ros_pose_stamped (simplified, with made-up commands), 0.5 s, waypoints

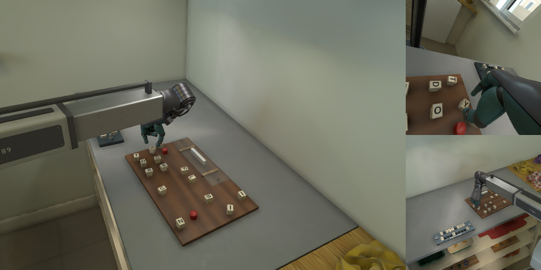R 698 53 59, 0 0 -100, -49 87 0, 14, tips 15 24 122, 15 70 123, 6 36 87, -8 32 78, -19 32 70. Base. Camera 216 -673 654, 60 59 -54, 72 -69 6
pose: {position: {x: 0.6981, y: 0.0529, z: 0.0593}, orientation: {x: 0.255, y: -0.967, z: 0.001, w: 0.001}}
gripper: {position: 0.0139}
thumb: {thumb_x: 0.0152, thumb_y: 0.0243, thumb_z: 0.1223}
index: {index_x: 0.0150, index_y: 0.0700, index_z: 0.1228}
middle: {middle_x: 0.0061, middle_y: 0.0365, middle_z: 0.0869}
ring: {ring_x: -0.0084, ring_y: 0.0316, ring_z: 0.0779}
little: {little_x: -0.0185, little_y: 0.0322, little_z: 0.0703}
base: {forward: 0.0000, left: 0.0000, turn_left: 0.000}

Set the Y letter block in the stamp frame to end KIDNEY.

pose: {position: {x: 0.6980, y: 0.0506, z: 0.0372}, orientation: {x: 0.258, y: -0.966, z: -0.001, w: 0.000}}
gripper: {position: 0.0134}
thumb: {thumb_x: 0.0154, thumb_y: 0.0242, thumb_z: 0.1214}
index: {index_x: 0.0150, index_y: 0.0695, index_z: 0.1228}
middle: {middle_x: 0.0058, middle_y: 0.0357, middle_z: 0.0862}
ring: {ring_x: -0.0086, ring_y: 0.0309, ring_z: 0.0767}
little: {little_x: -0.0183, little_y: 0.0324, little_z: 0.0708}
base: {forward: 0.0000, left: -0.0010, turn_left: 0.000}
